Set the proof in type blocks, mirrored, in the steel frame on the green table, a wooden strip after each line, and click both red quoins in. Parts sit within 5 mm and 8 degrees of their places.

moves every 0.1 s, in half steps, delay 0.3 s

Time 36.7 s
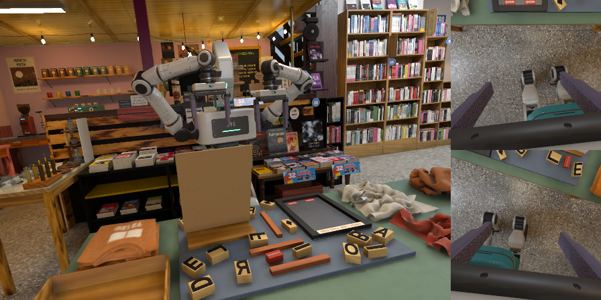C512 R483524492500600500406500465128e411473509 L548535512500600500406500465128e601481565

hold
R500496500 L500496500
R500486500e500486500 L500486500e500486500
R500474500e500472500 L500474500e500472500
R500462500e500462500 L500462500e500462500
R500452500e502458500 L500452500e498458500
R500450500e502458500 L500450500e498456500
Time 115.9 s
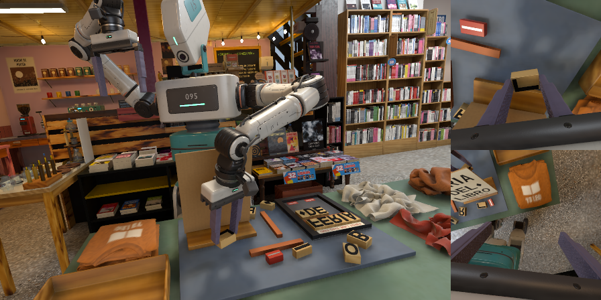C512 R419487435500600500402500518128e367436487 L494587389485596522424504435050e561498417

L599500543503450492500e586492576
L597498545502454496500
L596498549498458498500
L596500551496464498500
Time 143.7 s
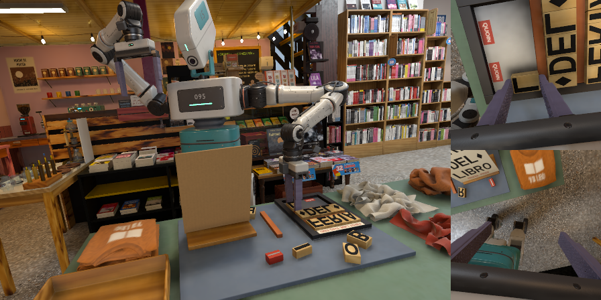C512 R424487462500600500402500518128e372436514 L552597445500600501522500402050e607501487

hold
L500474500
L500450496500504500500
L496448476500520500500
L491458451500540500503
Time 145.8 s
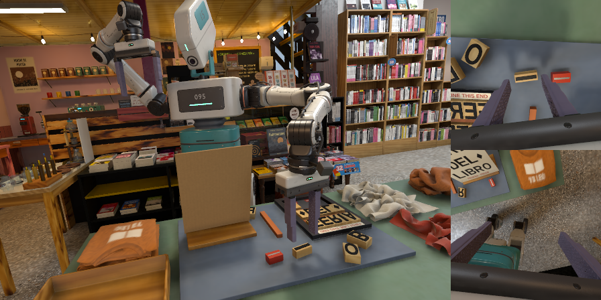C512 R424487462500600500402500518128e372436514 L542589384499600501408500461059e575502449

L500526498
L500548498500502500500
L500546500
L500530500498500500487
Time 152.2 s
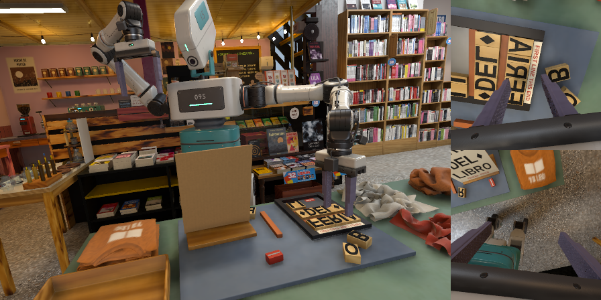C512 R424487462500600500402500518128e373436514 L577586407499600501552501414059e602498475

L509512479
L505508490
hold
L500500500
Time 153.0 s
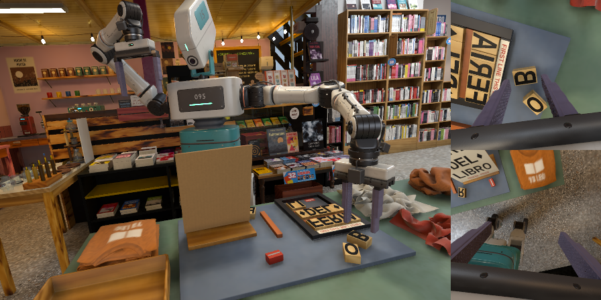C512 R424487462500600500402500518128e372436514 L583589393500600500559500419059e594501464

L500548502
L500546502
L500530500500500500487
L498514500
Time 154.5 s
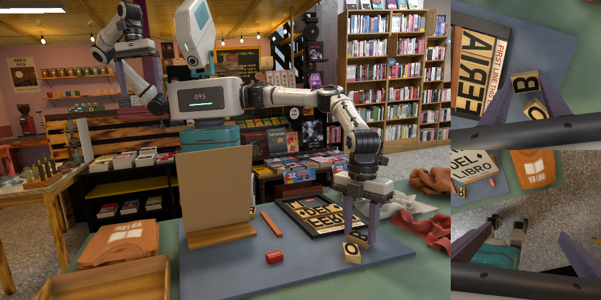C512 R424487462500600500402500518128e372436514 L583598393500600500559500419050e592505463

L485458549500512500500
L479476572502518500500
L474490586502520500500
L472498592502520502500
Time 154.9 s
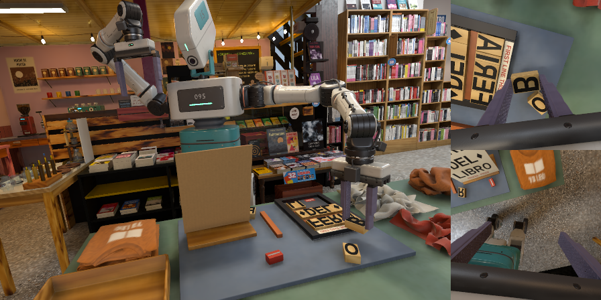C512 R424487462500600500402500518128e372436514 L582588397500600499557499418050e596500467

L472502592502520502500
L472504592502520502500
L471506594502520500500
L470506592502520500500
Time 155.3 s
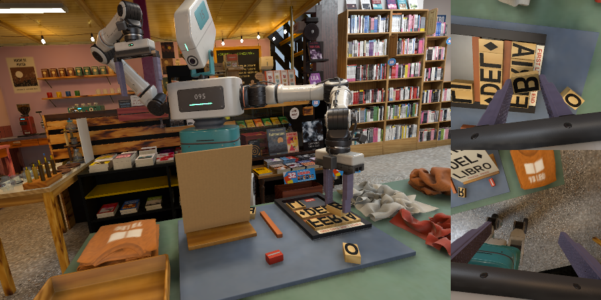C512 R424487462500600500402500518128e372436514 L576585416500600499544499410050e605498480

L472508590502518502500
L477510578502516502500
L482512561502512500500
L487512541502506500500
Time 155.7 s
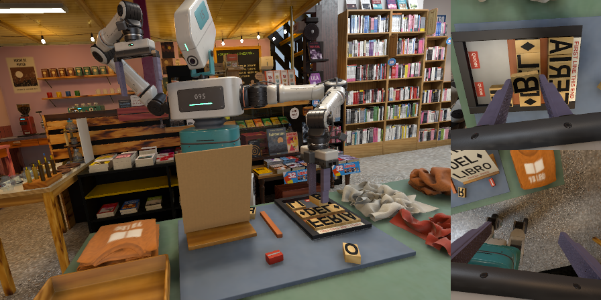C512 R424487462500600500402500518128e372436514 L570587436500600499529499404050e610497494

L492512523500504500500
hold
L500502502
hold
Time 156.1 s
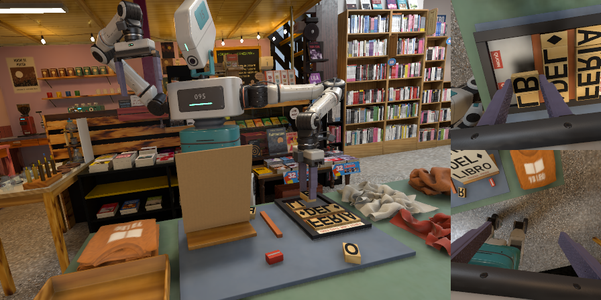C512 R424487462500600500402500518128e372436514 L566589448500600500522500402050e612497502

hold
L500524500
L500546498
L498538496
L493518492500500500510
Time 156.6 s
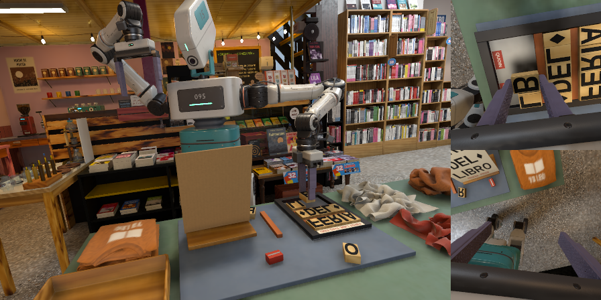C512 R424487462500600500402500518128e372436514 L566590449500600500521500402050e612497502

L496508494500500500506
hold
hold
hold
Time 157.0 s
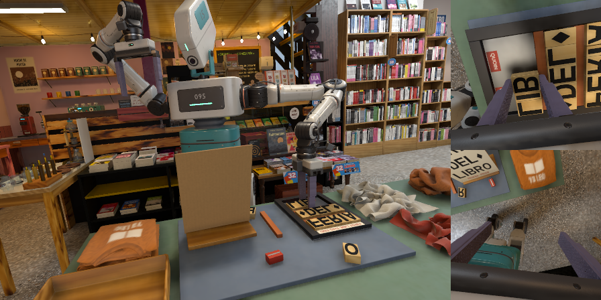C512 R424487462500600500402500518128e372436514 L565597448500600500521500402050e611498498

hold
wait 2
L500474500
L496448500
L472446498500508500500
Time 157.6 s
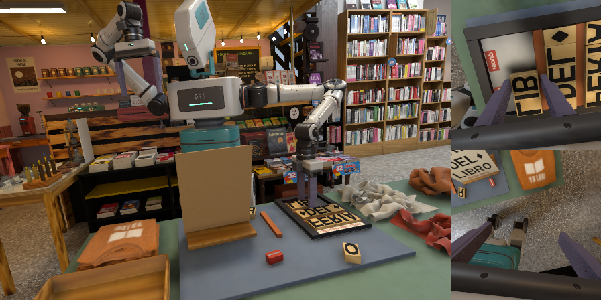C512 R424487462500600500402500518128e372436514 L565598447500600500521500402056e611498498

L443458494500516500503
L419474492502522500500
L403490491502524500500e472508410
L395498489500524500500e461502399
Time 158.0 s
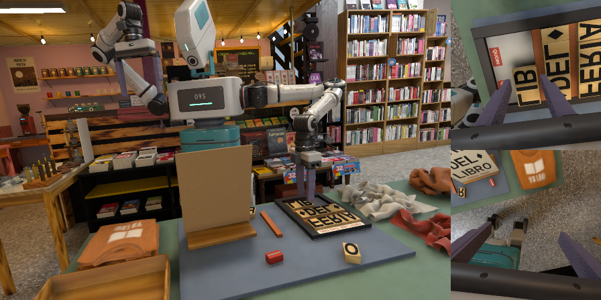C512 R424487462500600500402500518128e372436514 L562589447500600499519499402056e611497499

L395500489500524500500
L395502491500524502500
L397506491500524502500
L411510492500520502500
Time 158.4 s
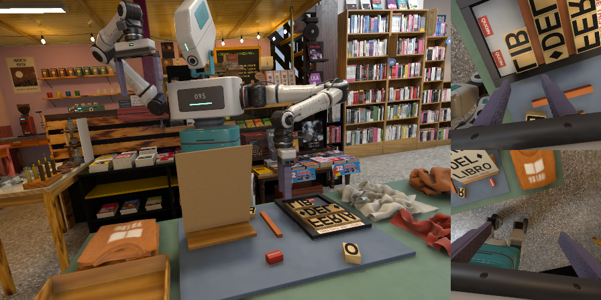C512 R424487462500600500402500518128e372436514 L542585445500600500502500400059e605498481

L429510493500514502500
L454512495500508502500
L474512498498506500500
L490506499
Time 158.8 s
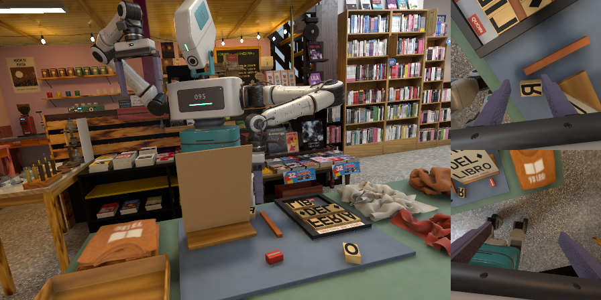C512 R424487462500600500402500518128e373436514 L520587443500600500484501401059e591501461

L498502500500500502500
hold
hold
L500524500e494504496
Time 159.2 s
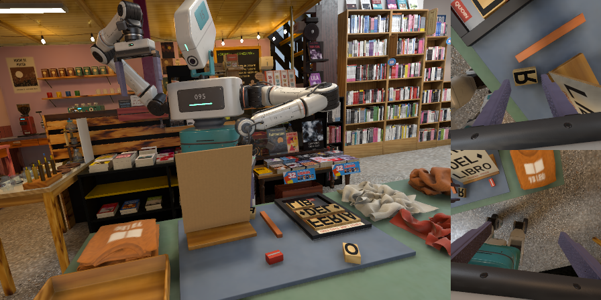C512 R424487462500600500402500518128e373436514 L513589442500600500479500402059e584503455

L500548502500498498500
L500546502
L500530500500500500487
L500514500
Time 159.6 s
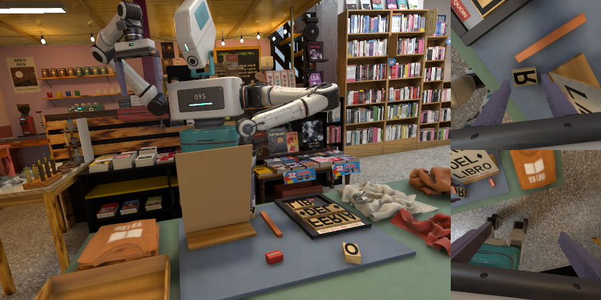C512 R424487462500600500402500518128e372436514 L513591442500600500479500402059e584503455

L500504500500502502500
hold
hold
hold
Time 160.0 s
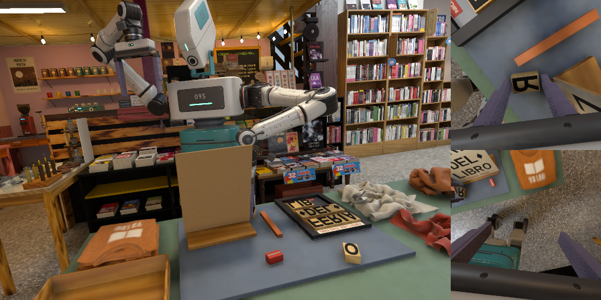C512 R424487462500600500402500518128e372436514 L513598442500600500480500402059e583506454

hold
L500500500500500500495
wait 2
L500468500
L502438500500504500500
L514442501500526498500
L530462504500550498500
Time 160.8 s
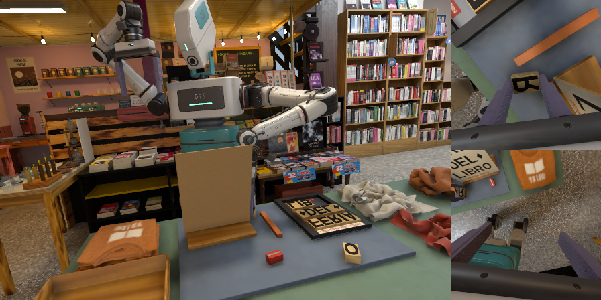C512 R424487462500600500402500518128e372436514 L513598442500600501479500402050e583506455

L542478505500564500500e536478532
L549488507500570500500e541478537
L551494506500572500500
L553498506500572500500
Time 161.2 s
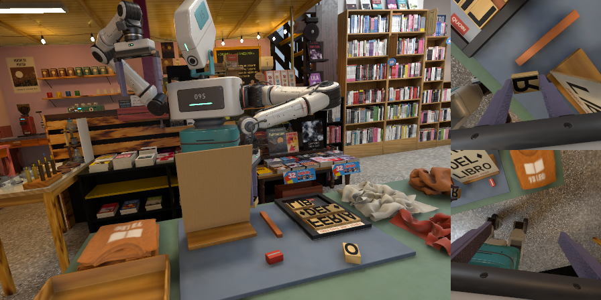C512 R424487462500600500402500518128e372436514 L516587443500600500460500408050e588501458

L555500508500572498500
L555500508500572498500
L555500506500574498500
L557502506500574500500
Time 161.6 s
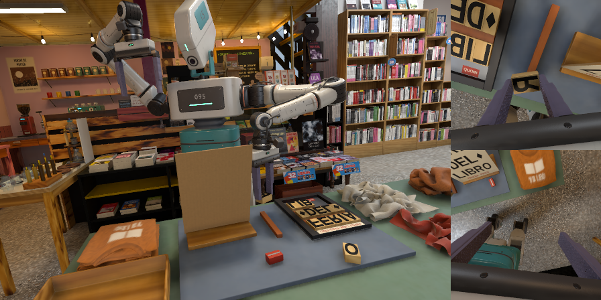C512 R424487462500600500402500518128e372436514 L528585444499600500418499442050e597498468

L557502506500572500500
L557502506500572498500
L557502506500574498500
L559504508500574498500
